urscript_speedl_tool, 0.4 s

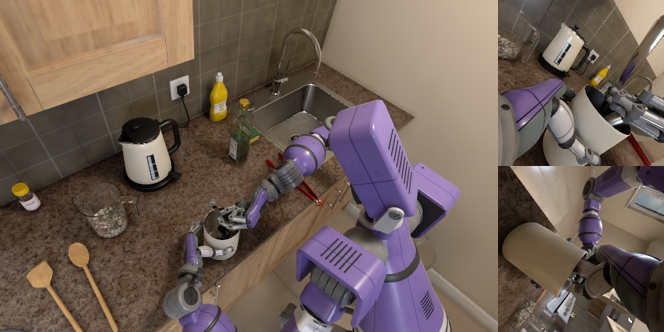R 1 738 440, -97 25 0, 5 20 -98, 0, tips 14 39 123, 23 52 124, 6 53 124, -11 43 56. L -12 814 429, 70 29 65, 68 0 -74, 96, tips 15 18 118, 21 -97 127, 4 -99 126, -13 -97 121. Camera 894, 8 76 65, 99 -10 0

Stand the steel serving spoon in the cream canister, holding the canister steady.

speedl(in_tool([0.000, 0.000, 0.000, 0.00, 0.00, 0.00]), a=5) # right
rq_move(245) # right
set_thumb([-0.004, -0.025, 0.006]) # right
set_index([0.000, 0.017, 0.004]) # right
set_middle([0.000, 0.014, 0.004]) # right
set_ring([0.000, 0.000, 0.000]) # right
speedl(in_tool([0.000, 0.000, 0.000, 0.00, 0.00, 0.00]), a=5) # left
rq_move(0) # left
set_thumb([0.000, 0.000, 0.000]) # left
set_index([0.000, 0.000, 0.000]) # left
set_middle([0.000, 0.000, 0.000]) # left
set_ring([0.000, 0.000, 0.000]) # left
